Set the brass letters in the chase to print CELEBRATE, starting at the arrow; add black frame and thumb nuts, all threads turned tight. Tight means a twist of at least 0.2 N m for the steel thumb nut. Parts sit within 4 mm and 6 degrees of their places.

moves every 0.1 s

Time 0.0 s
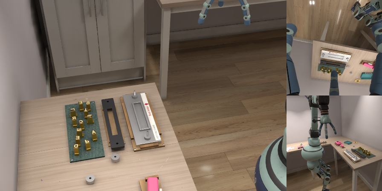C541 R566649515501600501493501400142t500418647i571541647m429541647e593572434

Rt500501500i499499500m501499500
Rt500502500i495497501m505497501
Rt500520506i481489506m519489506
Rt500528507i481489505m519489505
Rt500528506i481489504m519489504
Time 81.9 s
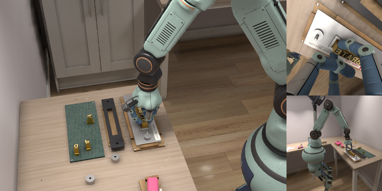C541 R503719464495600499474499596025t500529602i516507647m486507646e552585447

hold
Ri503502500m497502500
Rt500500499i503502499m497502499
Ri502503500m497502500
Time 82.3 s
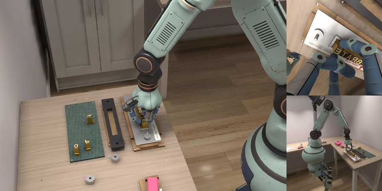C541 R503719464495600499474499596031t500529602i519509646m482509645e552585447

Rt500500501i503503500m496503500
Ri504504500m495504501
hold
Ri504503500m495503501
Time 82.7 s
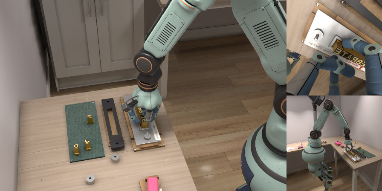C541 R503719464495600499474499596038t500529603i523513646m477513646e552585447

Ri505503501m495503501
Ri505503501m495503501
R500499500i506504500m494504500
R500491500i506504500m494504500
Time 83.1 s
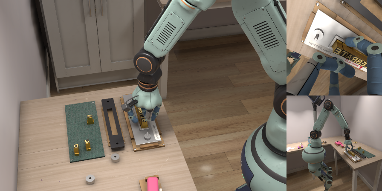C541 R504718463495600499474499596047t500529603i529517647m471516647e552585447

R499484500500499500500i506503500m494504500
R495484501500493500500i507504500m494504500
R490490503500485500500m494503500
R482496506500474499500
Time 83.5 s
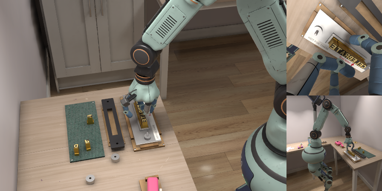C541 R501713464495600499463499593057t500529603i535520647m465520647e555583446

R474499509501464499500i502501500
R470500510501456499500
R469501510501453499500
R468501511501452499500
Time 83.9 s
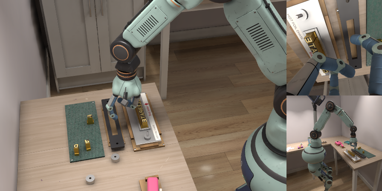C541 R487713469499600498411500545060t500529603i537521647m463521647e548589449

R469500511501454499500
R471500510501457500500
R475501508501462500500
R483504505501473500500
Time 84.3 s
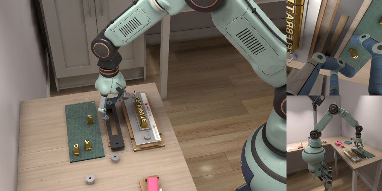C541 R475713473501600500401501486060t500529603i537521647m463521647e540596451

R491508503501485501500
R496512502500494501500
R499513501
R501508500
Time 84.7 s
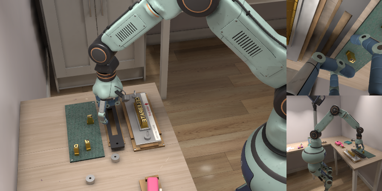C541 R474718473500600500403500477060t500529603i537521647m463521647e537600453

hold
R500500500
hold
hold
R498500499t500489517i490494500m510494500
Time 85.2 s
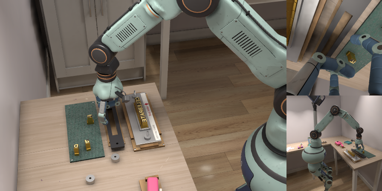C541 R474718473500600500403500477060t500529603i537521647m463521647e537600453

R497500498t500456539i500501500m500501500
R497503498t500431541i502501500m498502500
R499507499t500440527
R500510500
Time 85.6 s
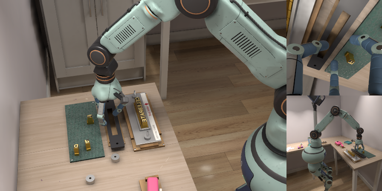C541 R473719473500600500403500477060t500470646i536521647m464521647e535601452

R500511500t500486501i502501500
R500512500t500496500m499500500
R500513500t500498500
R500511500
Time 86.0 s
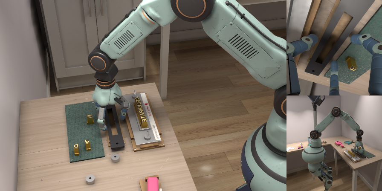C541 R473725473500600500403500477071t500456647i538522647m462522647e533604453

R501507500
R500504500
R500503500
hold
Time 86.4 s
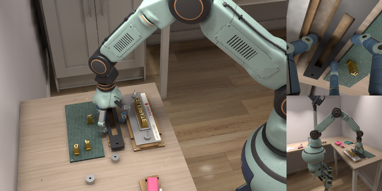C541 R473727473500600500403500477072t500456647i538522647m462522647e532605454

hold
hold
Rt500507501i495497500m505497500
Rt500506502
Rt500508501
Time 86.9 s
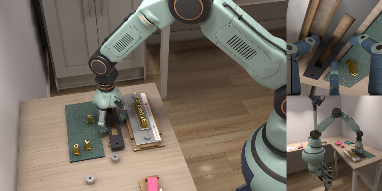C541 R473727473500600500403500477063t500461648i535520647m466520647e532605454

Rt500510500m503498500
Rt500511499i497498500m503498500
Rt500510499i496497499m504497499
Rt500511499i495495499m505495499
Ri494493499m505492499
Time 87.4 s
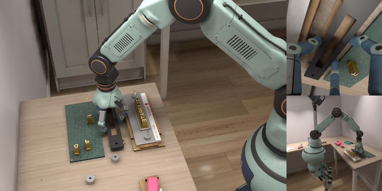C541 R473727473500600500403500477059t500466649i533521647m467521647e532605453

Ri494490498m505490498
R500501500t500510498i495489498m505489498
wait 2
R500492500
R500482500
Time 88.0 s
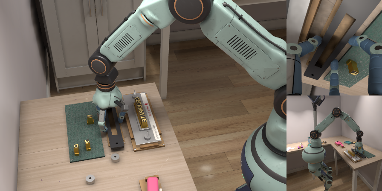C541 R473727473501600500403500477059t500465650i533520647m467520647e533604453

R502470501
R506465501
R517474503501500499500
R528487506501500498500
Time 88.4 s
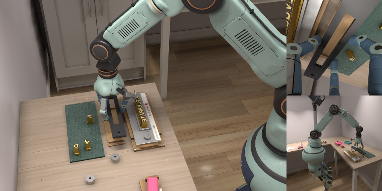C541 R475714473500600500403500477058t500464650i533519647m467519647e540596452

R539495509500500497500
R543498510500499497500
R536500508501500498500
R525501505501500498500
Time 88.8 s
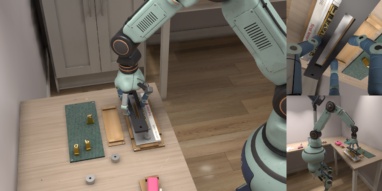C541 R493713478503600501403503477058t500464650i533519647m467519647e548589452

R514504503
R504507501
R501506500
hold
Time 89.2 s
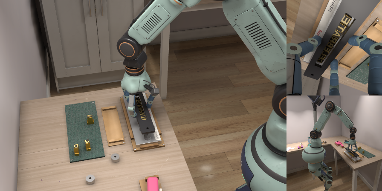C541 R497715478505600501403505477058t500464650i533519647m467519647e548589453

hold
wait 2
R500499500500500501500
R500499501500500503500
R501500501500500503500
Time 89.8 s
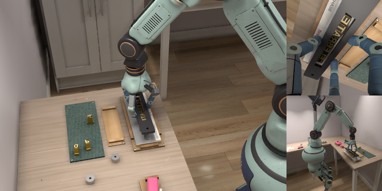C541 R497715478503600501403503477058t500464650i533519647m467519647e549589453

R501502500
R500503500
R499504500
R499505500
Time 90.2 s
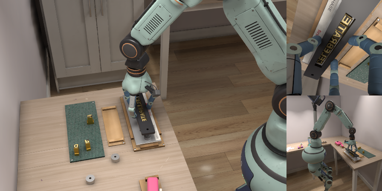C541 R497716478502600501403502477058t500464650i533519647m467519647e548589453

R500505500
R500505500
R500505500
R500505500
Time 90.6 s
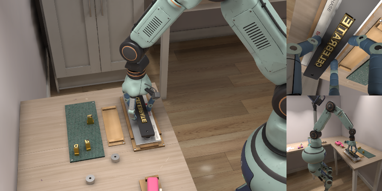C541 R497719478502600501403502477058t500464650i533519647m467519647e547591454

R500505500
R500505500
R500505500
R500504500
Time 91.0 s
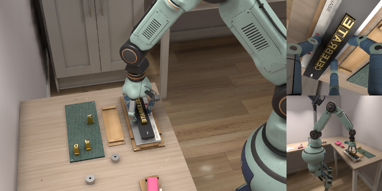C541 R497721478502600501403502477058t500464650i533519647m467519647e545592454

hold
hold
hold
Rt500491499i505503500m495503500
Ri507504500m493504500
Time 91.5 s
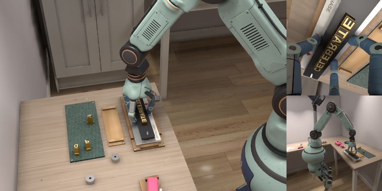C541 R497722478502600501403502477062t500461650i534519647m466519647e545592454

Rt500492499
Rt500491499
Rt500494498i500501500m500501500
Rt500499498i499499500m502499500
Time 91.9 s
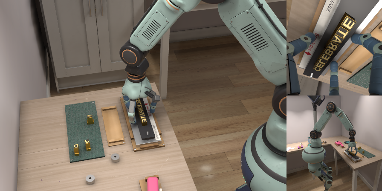C541 R497722478502600501403502477077t500451648i539523647m461522647e545592454

Rt500503499i498499500m502499500
Rt500504499
hold
hold
hold
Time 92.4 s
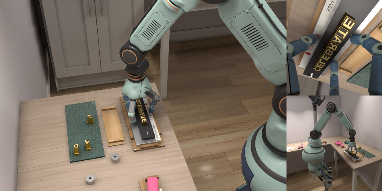C541 R497722478502600501403502477072t500455647i537522647m463522647e545592454

R500489500t500512500i490494500m510494500
R500477499
R498466495499495500500t500512500i489494500m511494500
R496462490499488500500t500502499i497498499m503498499
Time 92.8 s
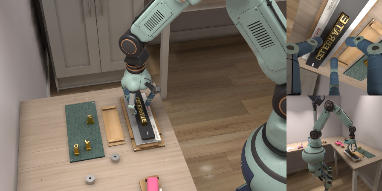C541 R497713478501600501404502474051t500466647i528516647m471516647e550588452

R491473479500477500500t500506499i492496498m508496498
R487487468500465500500t500502499i498499499m502499499
R484497461499456500500t500506499i493496498m507496498
R482500458499451501500t500502501i501500501m499500501
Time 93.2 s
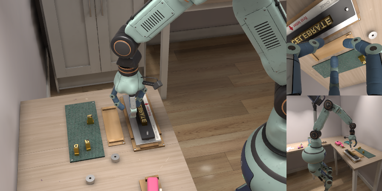C541 R491705463501600501435501424038t500471646i523513645m477513645e553585446

R483501457499450501500t500502500i497498500m503498500
R483500456499449500500t500498501i502501501m498501501
R483500458499452500500t500499500i502501501m498501501
R485502462499457500500
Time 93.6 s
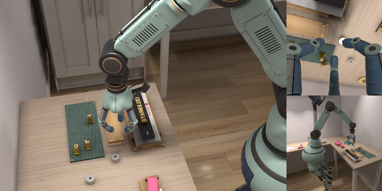C541 R484705446500600501495501400039t500471646i523513646m477513646e549586439

R488508471499466500500
R493516481499477500500
R496528491499489501500
R499536497
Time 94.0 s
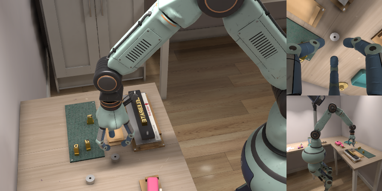C541 R480712436500600500532500405041t500471646i525514647m475514647e543591436

R500531500500500500500
R500520500
R501509500
R501503500
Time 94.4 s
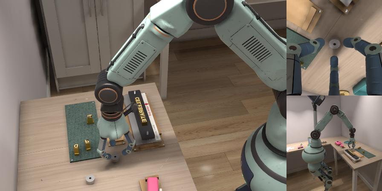C541 R480722436500600500532500405041t500471646i525514647m475514647e538595436

hold
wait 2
R499501499
R498504498
R499510499
